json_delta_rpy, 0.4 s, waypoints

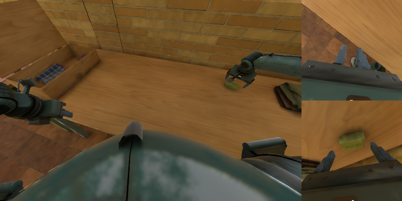R 514 -617 61, 26 -43 -87, 84 54 -1, 100. L 357 311 130, 34 0 -94, 1 -100 0, 28. Base. Head -8 52. Camera 104 -10 493, 61 -9 -79, -14 -99 0

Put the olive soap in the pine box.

{"right": {"position": {"x": 12.3, "y": -14.2, "z": -42.5}, "rotation": {"roll": 0.0, "pitch": 0.0, "yaw": 0.2}}, "left": {"position": {"x": 0.0, "y": -0.1, "z": 0.0}}}
